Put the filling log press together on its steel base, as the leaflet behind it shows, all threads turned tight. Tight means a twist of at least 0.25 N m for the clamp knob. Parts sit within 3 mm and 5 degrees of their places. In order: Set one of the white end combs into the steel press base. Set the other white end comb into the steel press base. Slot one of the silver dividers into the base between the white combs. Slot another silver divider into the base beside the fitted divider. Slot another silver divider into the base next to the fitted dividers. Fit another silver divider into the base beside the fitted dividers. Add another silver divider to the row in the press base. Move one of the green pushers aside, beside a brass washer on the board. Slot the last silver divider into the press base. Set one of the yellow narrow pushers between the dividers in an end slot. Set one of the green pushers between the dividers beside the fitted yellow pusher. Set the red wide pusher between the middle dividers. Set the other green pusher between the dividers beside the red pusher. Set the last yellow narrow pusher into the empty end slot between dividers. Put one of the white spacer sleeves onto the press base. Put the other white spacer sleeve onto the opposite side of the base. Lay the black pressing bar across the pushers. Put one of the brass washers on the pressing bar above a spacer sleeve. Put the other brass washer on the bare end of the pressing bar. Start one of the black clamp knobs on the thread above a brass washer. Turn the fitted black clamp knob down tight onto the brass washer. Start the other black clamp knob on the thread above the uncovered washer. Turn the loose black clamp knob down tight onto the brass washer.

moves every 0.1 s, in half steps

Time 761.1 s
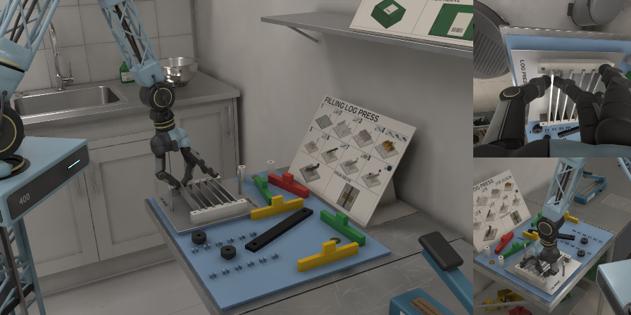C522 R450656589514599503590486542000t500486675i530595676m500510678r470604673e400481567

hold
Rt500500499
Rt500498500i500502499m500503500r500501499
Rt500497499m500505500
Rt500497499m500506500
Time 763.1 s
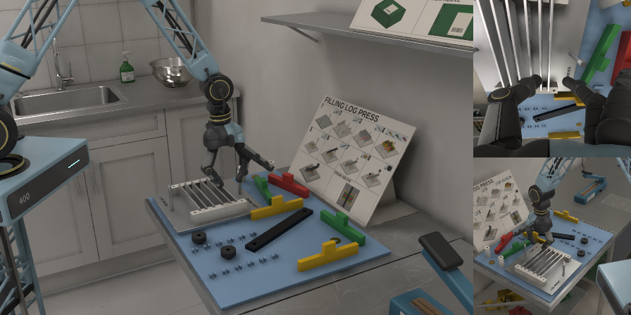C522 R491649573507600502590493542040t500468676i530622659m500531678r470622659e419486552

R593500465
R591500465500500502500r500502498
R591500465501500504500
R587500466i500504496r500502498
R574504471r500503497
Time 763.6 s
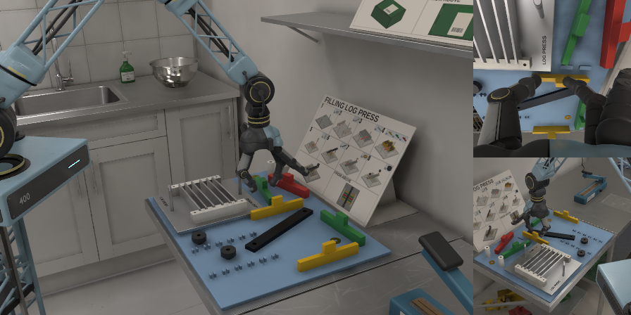C522 R515649564504600503591496542040t500467676i530622659m500531678r470622659e433495546

R555506480500500500500i500503497
R538510485
R525512490
R511510495
R506506499
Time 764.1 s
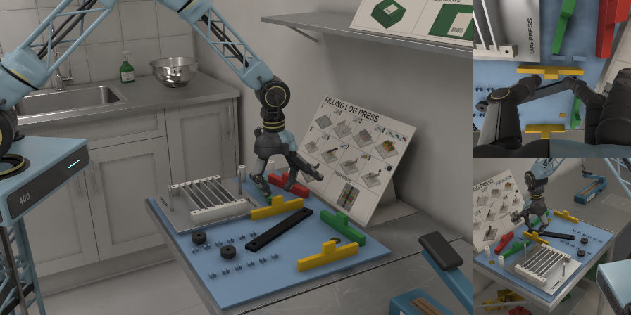C522 R522652561503600502591496542041t500467676i530621660m500531678r470622659e440500544

hold
Ri500503497
hold
hold
Ri500503497
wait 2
R498510500i500503497
R498518498498502500500
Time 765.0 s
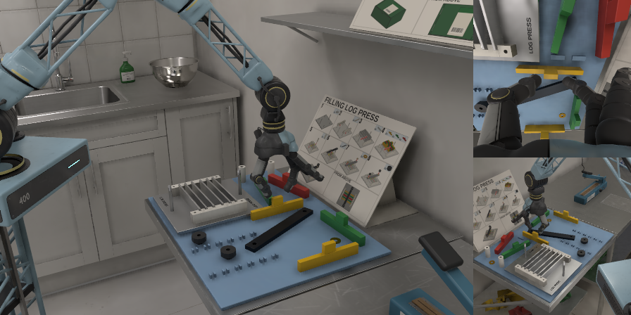C522 R522653561504600502591496542041t500467676i530619662m500531678r470622659e440501544

R500522498i500503497
R500518500i500503497
R500516498i500503497
R500514498t500502500i500508493m500498500r500502498
R500510500t500505500m500494500
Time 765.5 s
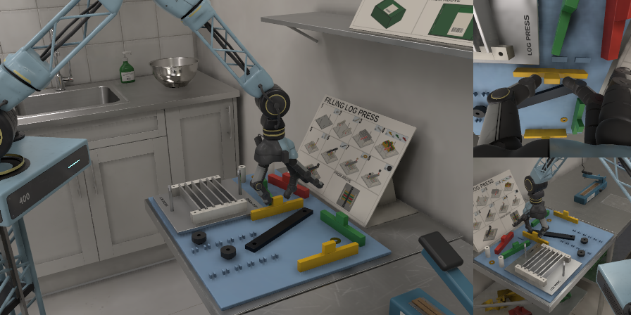C522 R522658561503600502591496541040t500467676i530617664m500531678r470622659e442504545

R500506500t500505500
Rt500505500m500494500
R498502500t500505500m500494500
Rt500501500m500499500
R500502500t500506498i500501499m500490496r500502498
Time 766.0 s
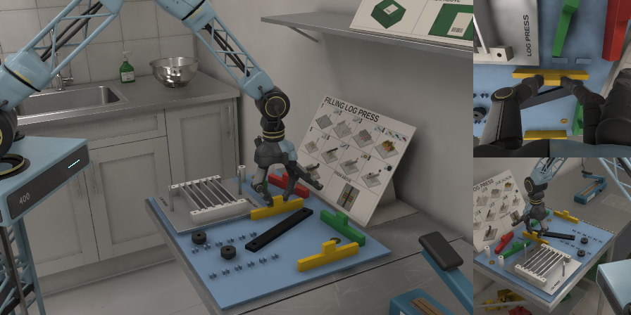C522 R522658561504600502591496541029t500473676i530622660m500525679r470621660e443504545

Rt500512495i500498502m500480492r500498502
Rt500517494i500494505m500473489r500494505
Ri500492506r500492506
Ri500492506r500492506
R500498498t500517494i500494504r500494504
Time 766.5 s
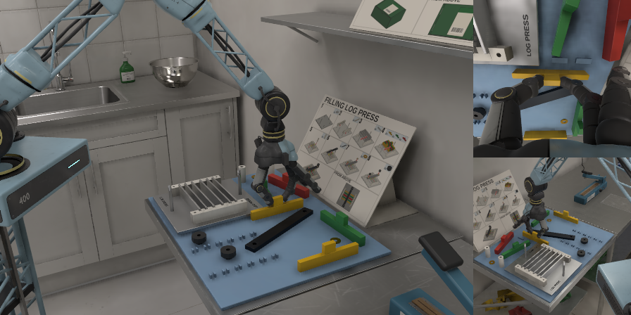C522 R522659561504600502591496541026t500474675i530613667m500523678r470614666e443504545

R500488498r500493504
R498474500500498500500r500494504
R496452501502490502500i500503498r500493504
R488436503505478503500r500494504
R472420504507462505500
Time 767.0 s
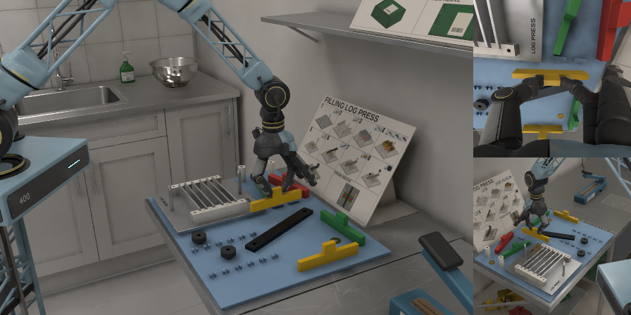C522 R522652561503600503589496546026t500474675i530605672m500523678r470604672e439499542

R451414509508450507500e451444456
R433424513508442506500i500502498r500500499
R421444515508440508500
R420464516507440511500r500500499
R418476516507438513500r500496502
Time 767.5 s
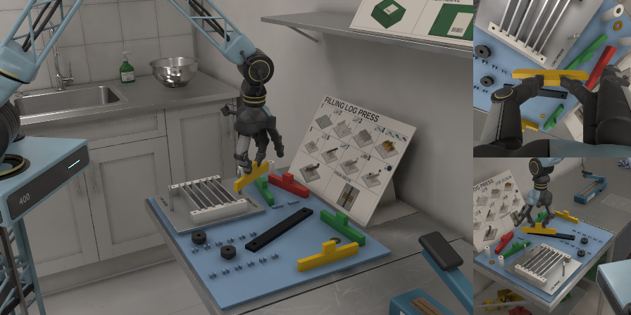C522 R504633565494599509553496585026t500474675i530602674m500523678r470601673e427486531

R416484521505438513500r500494503
R414490519503438514500
R410496520503438514500
R408504520501438512500
R404516521499440513500
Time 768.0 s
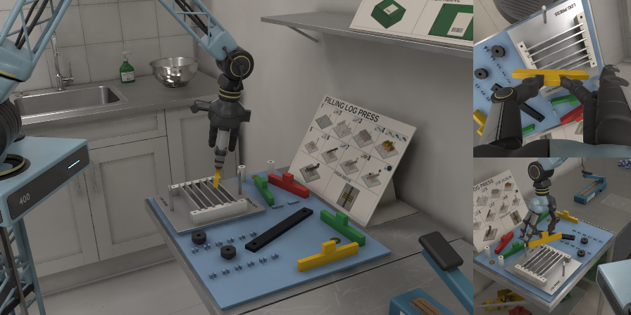C522 R480630570480598504498496600026t500474675i530601674m500523678r470596676e422482527

R403530524499442513500
R424544519498454511500
R453552510498468509500e525520527
R479548505499480504500e528522523
R490540502500490502500
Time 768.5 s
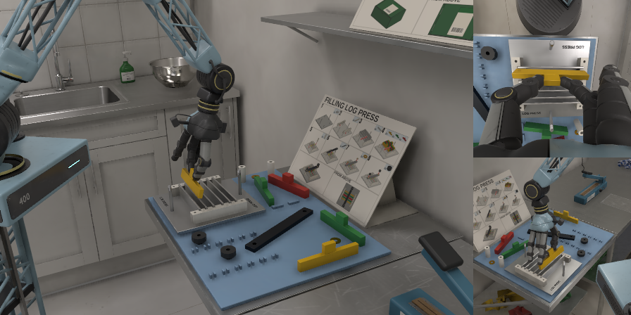C522 R464640574473596493463496593026t500474675i530601674m500523678r470596676e426485533

R498524500500496500500
R500514498
hold
R500500500
hold
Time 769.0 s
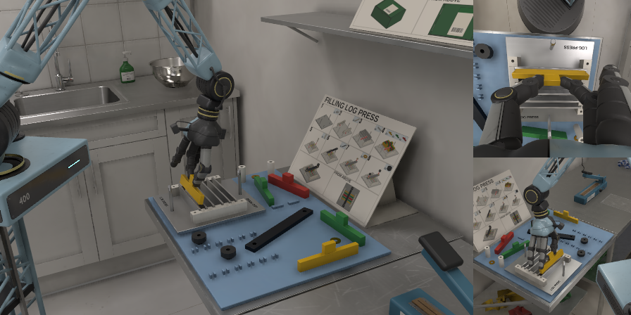C522 R463645574473596492460496591026t500474675i530601674m500523678r470596676e428487533

hold
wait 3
R500500500
R500502500500500498500
R500504500
R500506500500500498500
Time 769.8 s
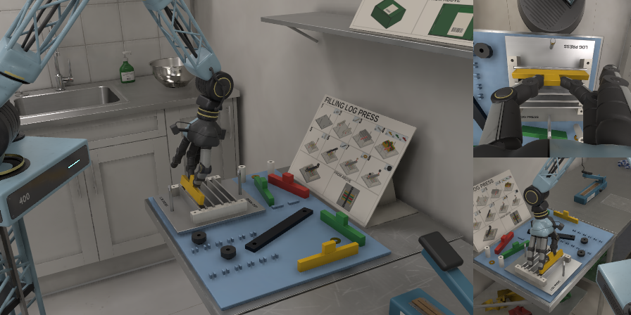C522 R463646574474596492460496591026t500474675i530601674m500523678r470596676e428487534

R502506500
R502504502
R500502500503500495500
R493502497507500486500
R488500494510500479500
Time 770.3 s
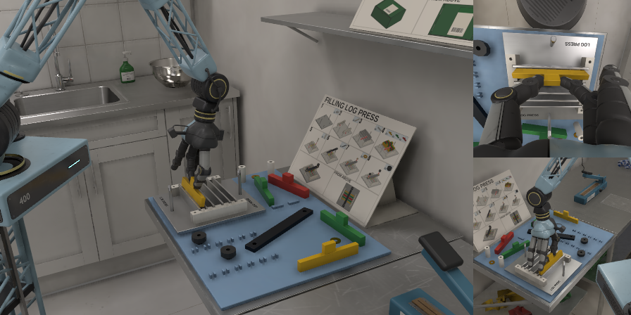C522 R463647574478597494459496591026t500474675i530601674m500523678r470596676e427486534

R486500493510500479500
R488504494508500480500
R488506494508500482500
R489506496508500482500
R492506494507500486500
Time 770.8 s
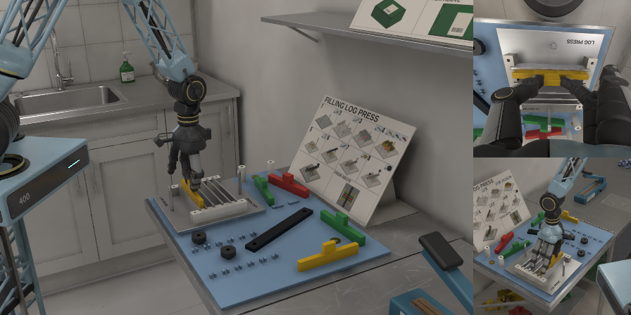C522 R460649573497600503459496591026t500474675i530601674m500523678r470596676e418480533

R495508497
R500510498500500498500
R500510500
R500508500
R500508500
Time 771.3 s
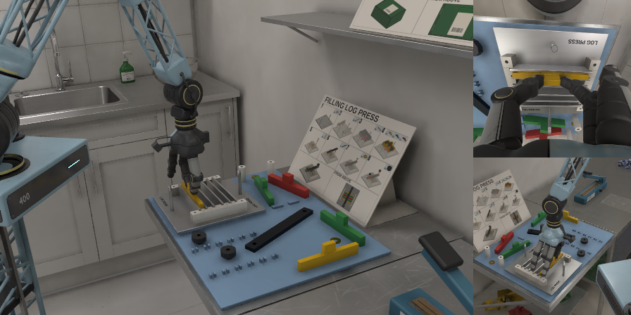C522 R460651572499600503459497591026t500474675i530601674m500523678r470596676e418480534

R500510500
R500510500
R500510500
R500510500
R500508500
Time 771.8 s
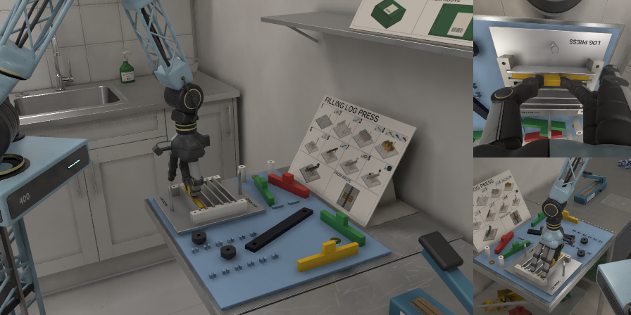C522 R460654573499600503459496591026t500474675i530601674m500523678r470596676e421482535

hold
hold
R500502498t500510497i500504498m500484495
Rt500502499i500501500m500497499
Rt500499500m500500499
Rm500500499
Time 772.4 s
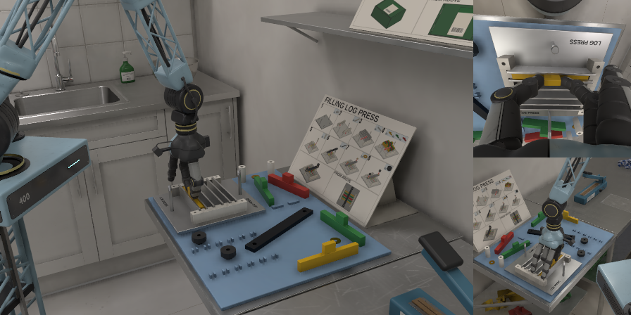C522 R460654572499600503459497591028t500474675i530602674m500525678r470596676e421482535

Rt500498500
Rm500499500
Rt500494500i500506497m500503500r500505497
Rt500494501m500504500
Rt500494501
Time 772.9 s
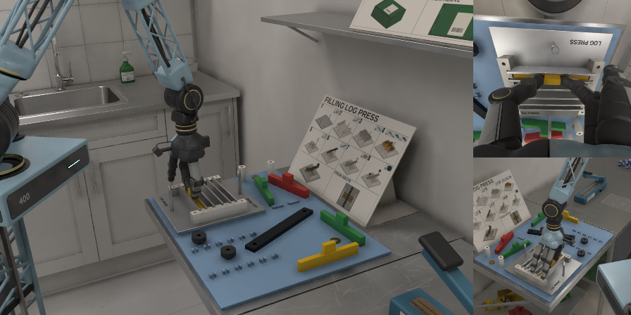C522 R460654572499600503459497591033t500471675i530602674m500527678r470598675e421482535

Rt500495501i500501499m500501500
R500496500t500495501i500499501r500501500
R500486500i500498502
R507474496t500499500i500505497r500506497
R525464490t500502500i500511492r500514492
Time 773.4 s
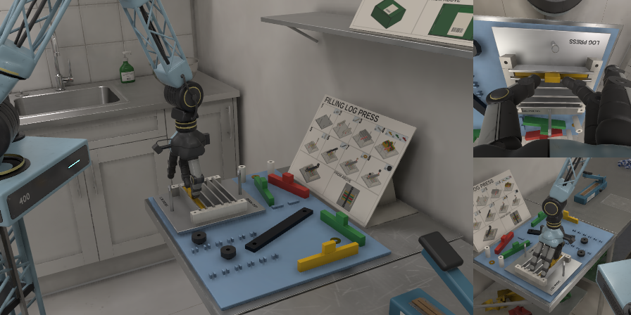C522 R461651572499600503459497591041t500466676i530605672m500530678r470602673e419481534

R551466480t500501500i500513490m500501500r500516489
R579476468i500508494r500513490
R596488462i500514488r500505496
R603496458502498500500m500501500r500506495
R603500457i500510492r500504496
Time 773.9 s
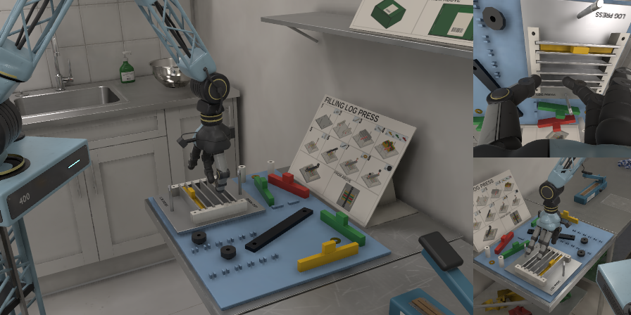C522 R482646564499600504458496591040t500467676i530618663m500530678r470618663e425483524

R603500457500498500500r500505496e546534475
R603500458
R604500460
R603500456500498500500r500505496
R603500459r500504496
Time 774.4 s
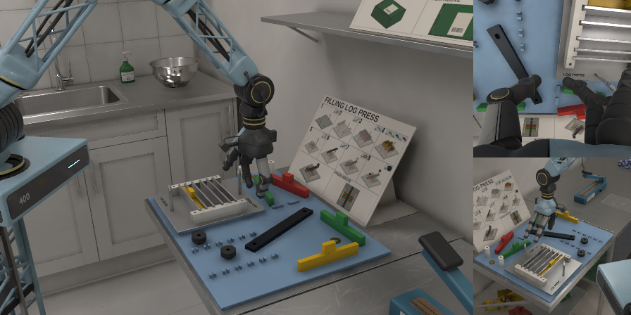C522 R509646553498600504457495590041t500467676i530624657m500531678r470622660e437494516

R604500460
R603500458500498498500
R601500459
R601500459
R604502460500498498500
